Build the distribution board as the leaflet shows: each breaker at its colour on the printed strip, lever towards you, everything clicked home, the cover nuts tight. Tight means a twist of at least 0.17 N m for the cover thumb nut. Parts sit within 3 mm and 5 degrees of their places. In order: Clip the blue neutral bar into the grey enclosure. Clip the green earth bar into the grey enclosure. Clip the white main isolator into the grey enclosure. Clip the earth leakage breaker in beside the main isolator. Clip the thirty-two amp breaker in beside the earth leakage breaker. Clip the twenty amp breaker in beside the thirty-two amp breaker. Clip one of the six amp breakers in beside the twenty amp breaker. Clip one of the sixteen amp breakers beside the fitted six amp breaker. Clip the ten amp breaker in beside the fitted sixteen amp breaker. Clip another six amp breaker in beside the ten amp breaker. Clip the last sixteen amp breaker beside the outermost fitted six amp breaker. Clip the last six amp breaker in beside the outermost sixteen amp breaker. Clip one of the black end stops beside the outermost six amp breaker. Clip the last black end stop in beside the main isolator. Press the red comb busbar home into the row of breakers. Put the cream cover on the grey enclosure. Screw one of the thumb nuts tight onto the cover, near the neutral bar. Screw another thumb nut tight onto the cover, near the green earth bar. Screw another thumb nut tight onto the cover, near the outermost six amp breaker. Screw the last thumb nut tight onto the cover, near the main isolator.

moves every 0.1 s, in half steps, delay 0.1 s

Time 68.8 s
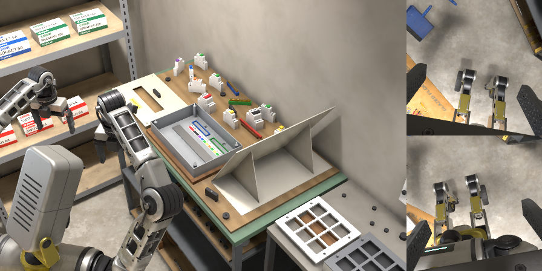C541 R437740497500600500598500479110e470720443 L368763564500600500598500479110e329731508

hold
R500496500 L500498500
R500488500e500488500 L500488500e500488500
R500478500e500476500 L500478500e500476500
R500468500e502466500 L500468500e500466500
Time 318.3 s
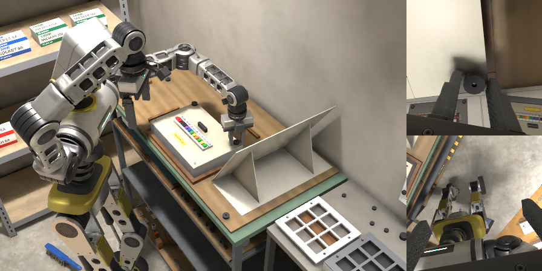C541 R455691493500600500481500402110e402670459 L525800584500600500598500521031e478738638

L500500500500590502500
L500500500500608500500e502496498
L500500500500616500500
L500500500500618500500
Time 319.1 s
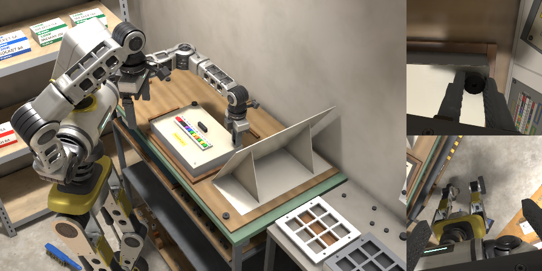C541 R455691493500600500481500402110e402670459 L525800584500600500527500404023e478738638

L500500498500618500500
L500500498500620500500
L500500498500620500500e500500500
L500500498500618500500
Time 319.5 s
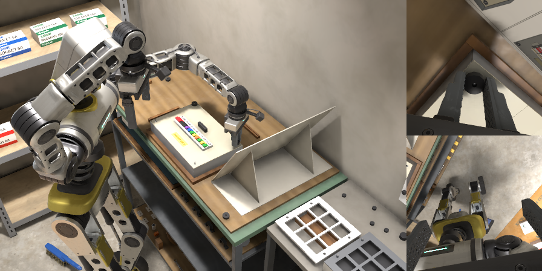C541 R455691494500600500481500402110e402670459 L525800584500600500442500418023e478738638

L500500498500618500500
L500500498500618500500e502496498
L500500498500618500500
L500500498500618500500
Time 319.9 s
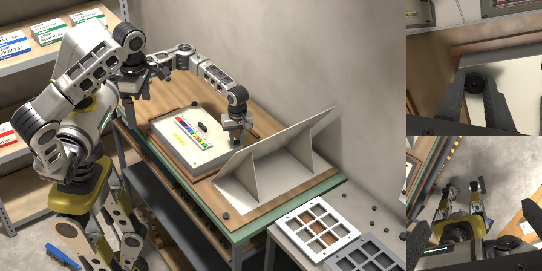C541 R455691494500600500481500402110e402670459 L525800584500600500400500494023e478738638

L500500498500618500500
L500500498500618500500e500496500
L500500498500618500500
L500500498500618500500
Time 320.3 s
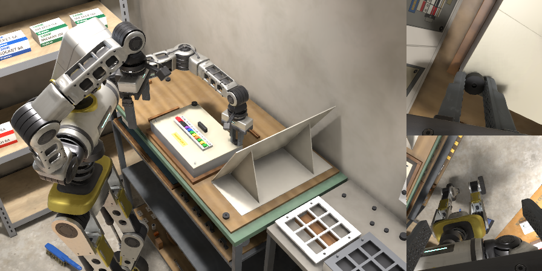C541 R455691494500600500481500402110e402670459 L525801584500600500432500573022e478738638

L500500498500618500500
L500500498500616500500e502496498
L500500498500600500500
L500500498500572500510
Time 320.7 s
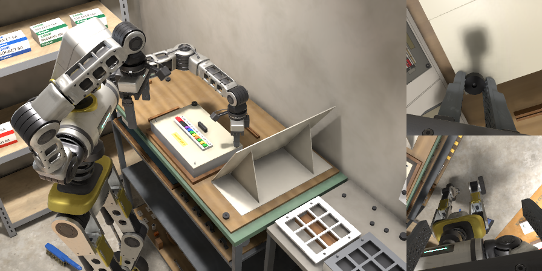C541 R455691494500600500481500402110e402670459 L525801584500600500513500599022e478738638

L500500498500514500509
L500500500500454502500
L500500502500412500500e502498498
L500500502500390500500
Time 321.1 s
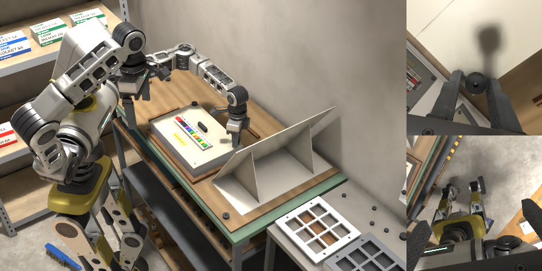C541 R455691493500600500481500402110e402670459 L525800584500600500527500596031e478738638

L500500500500384500500
L500500500500382500500e500500500
L500500500500382500500
L500500500500382500500e502496498
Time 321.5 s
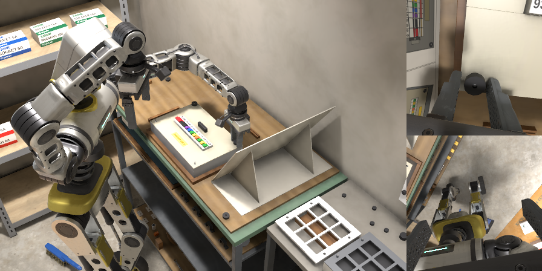C541 R455691493500600500481500402110e402670459 L525801584500600500445500584031e478738638

L500500500500382500500
L500498500500382500500
L500500502500382500500e502498498
L500502500500382500500
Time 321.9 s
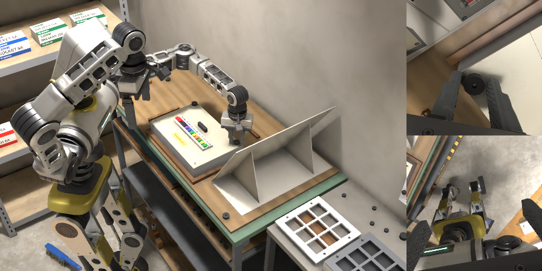C541 R455691493500600500481500402110e402670459 L525800584500600500401500510031e478738638

L500500498500382500500
L500500500500382500500
L500500500500382500500e502496498
L500500500500382500500
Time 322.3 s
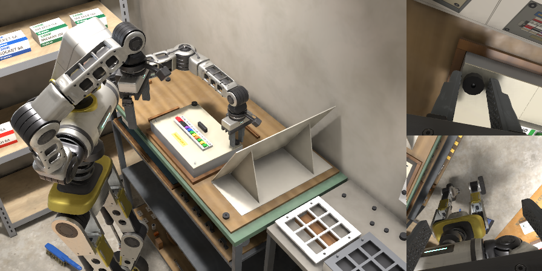C541 R455691493500600500481500402110e402670459 L525800584500600500429500429031e478738638

L500500500500382500500
L500500502500382500500
L500500502500382500500e498494504
L500500500500382498500
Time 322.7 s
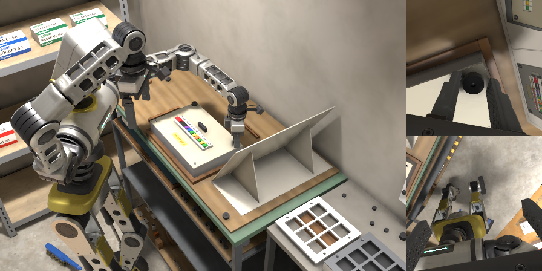C541 R455691493500600500481500402110e402670459 L525801584500600500510500401031e478738638

L500500498500384498500
L500500500498384500500
L500500500500382500500e498498502
L500500500500384500500
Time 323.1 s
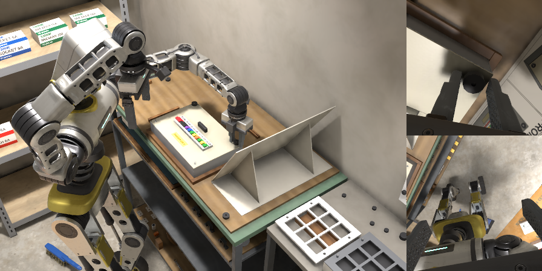C541 R455691493500600500481500402110e402670459 L525801584500600500583500445031e478738638

L500500498500400500500
L500502500500422500486
L500500500500456500500
hold
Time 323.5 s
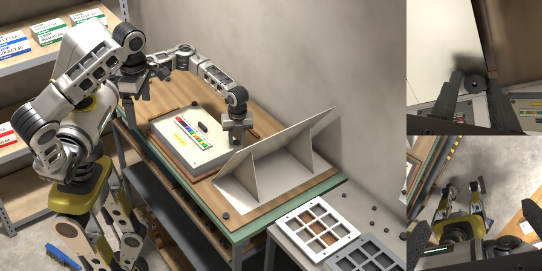C541 R455691493500600500481500402110e402670459 L525801584500600500599500516024e478738638

L500500500500498500500
hold
hold
L500500500500522500500
L500500500500546500500e500496500
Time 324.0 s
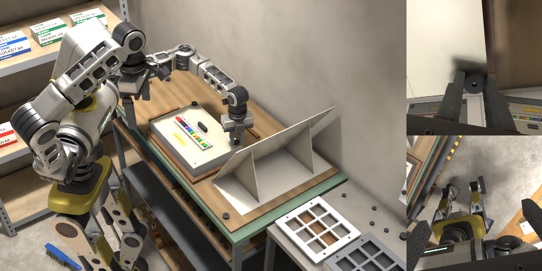C541 R455691493500600500481500402110e402670459 L525801584500600500597500523024e478738638

L500500500500576500500
L500500500500604500500
L500500500500616500500e502496498
L500500500500618500500
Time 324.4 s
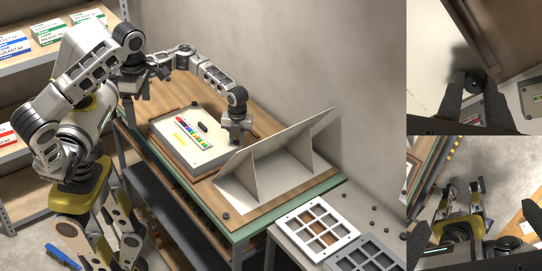C541 R455691493500600500481500402110e402669458 L525801584500600500595500469024e478738638

L502500500500618500500
L502500500500618500500
L502500500500618500500e502496498
L502500500500618500500
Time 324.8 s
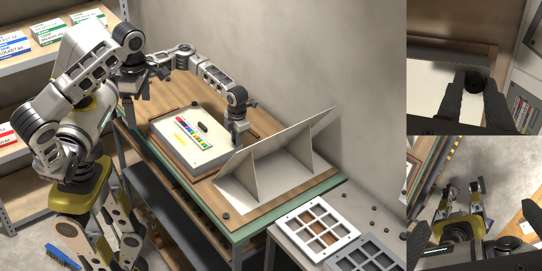C541 R455691494500600500481500402110e402669458 L525801584500600500536500407024e478738638

L502500498500618500500
L502500498500618500500
L502500498500618500500e502494498
L502500498500618500500
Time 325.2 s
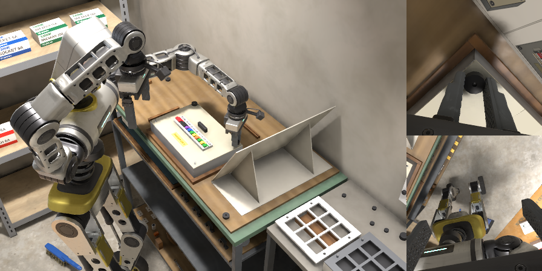C541 R455691494500600500481500402110e402669458 L525801584500600500450500413024e478738638

L502500496500618500500
L502500496500618500500
L500500496500618500500e500496500
L500500496500618500500
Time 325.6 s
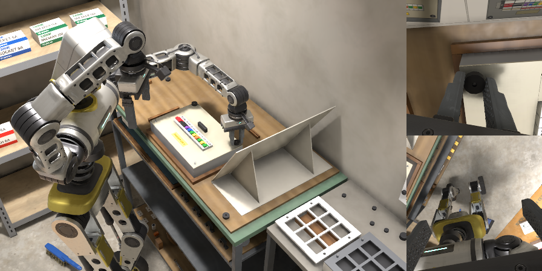C541 R455691494500600500481500402110e402670459 L525801585500600500401500484024e478738638

L500500496500618500500
L500500496500618500500
L498500496500620500500e500496500
L498500496500614500500
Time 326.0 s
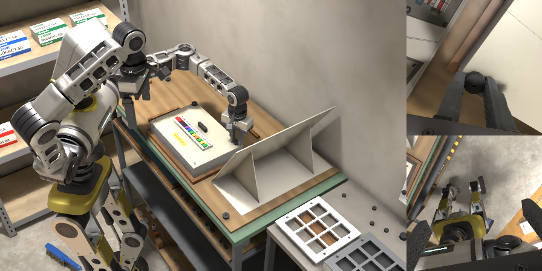C541 R455691494500600500481500402110e402670459 L525801585500600500425500566024e478738638

L498500496500590502500
L498500498500562502500
L500500498500534500500
L500500498500514500504
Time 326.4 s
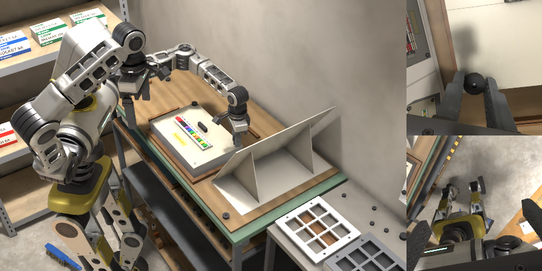C541 R455691493500600500481500402110e402670459 L525801584500600500482500598024e478738638

L500500498
hold
hold
hold
L500500498498516500500
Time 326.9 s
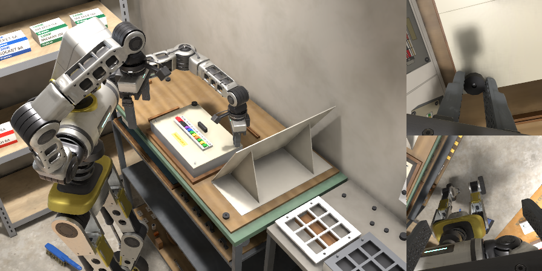C541 R455691494500600500481500402110e402670459 L525801584500600500488499599024e478738638

L500500498498532500500
L502500498500540498500
L502500498500538498500e502494498
L500500498500524500504
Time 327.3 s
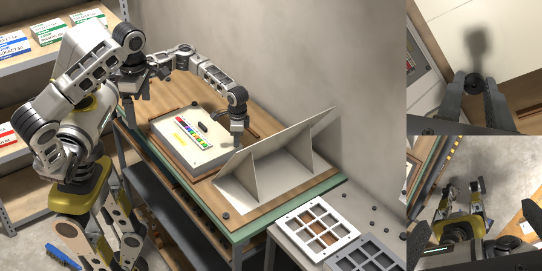C541 R455691494500600500481500402110e402670459 L525801584500600500510500599023e478738638

hold
hold
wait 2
L500500498500518500500
L500500498500534500500
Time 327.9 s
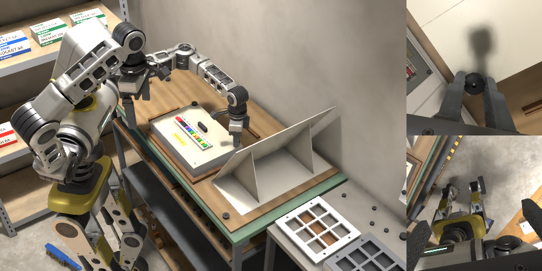C541 R455691494500600500481500402110e402670459 L525801584500600500517500599022e478737638

L500500498500540500500
L500500498498540500500
L500500498498526500500
L500500498500512500500
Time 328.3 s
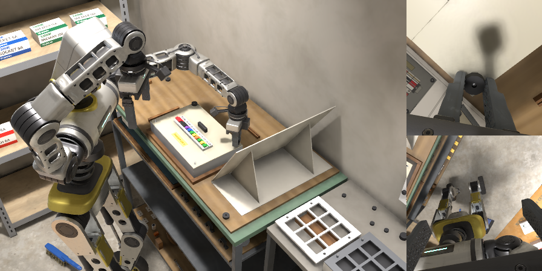C541 R455691494500600500481500402110e402670459 L525801584500600500540500591023e478738638

hold
hold
L500500498500488500510
L500500498500468500508
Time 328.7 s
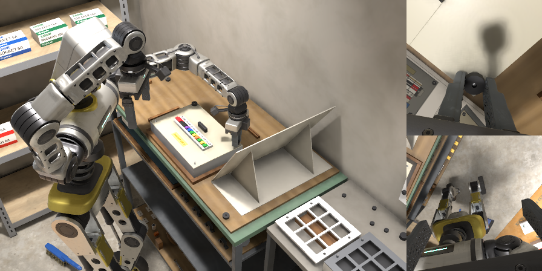C541 R455691494500600500481500402110e402670459 L525801584500600500544500590023e478738638

L500500500500436500500e502496498
L500500502500406500500
L500500502500392500500
L500502502500388500500
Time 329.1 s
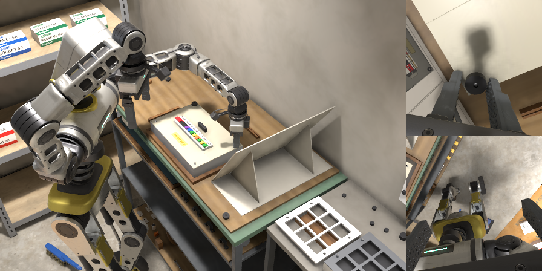C541 R455691493500600500481500402110e402670459 L525801584500600500500500600031e478738638

L500500500500388500500e502496498
L500498500500388500500
L500498500500388500500
L500502500500394500500
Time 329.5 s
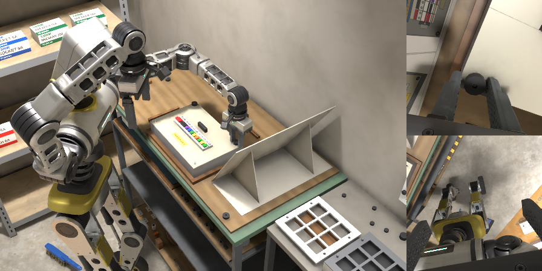C541 R455691493500600500481500402110e402670459 L525801584500600500425500567031e478737638

L500500500500422500500e502496498
L500500500500454500487
L500500500500478500500
hold
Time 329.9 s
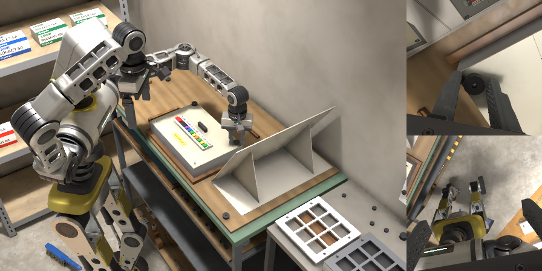C541 R455691493500600500481500402110e402670459 L525801584500600500401500514024e478737638

hold
hold
hold
L500502500500512500500
L500502500500532500500
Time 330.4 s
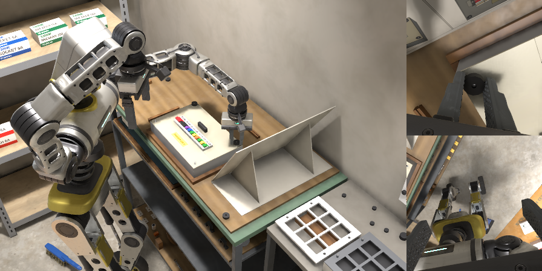C541 R455691493500600500481500402110e402670459 L525801584500600500401500512024e478737638

L500502500500564500500
L500502500500592500500
L500500500500604500500e502496498
L500500500500604500500
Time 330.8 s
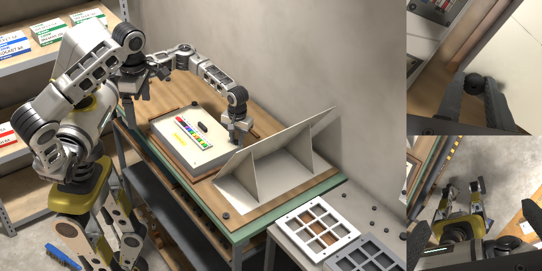C541 R455691493500600500481500402110e402670459 L525801584500600500420500560025e478738638

L500500500500578500500
L502500500500548500500
L502500500500524500500
hold
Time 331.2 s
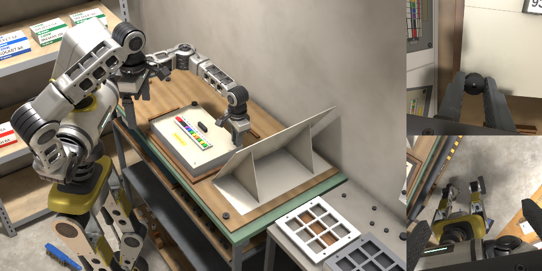C541 R455691493500600500481500402110e402670459 L525801584500600500458500591023e478738638

hold
L500500498500516500500
L500500498500532500500
L500500498500540500500
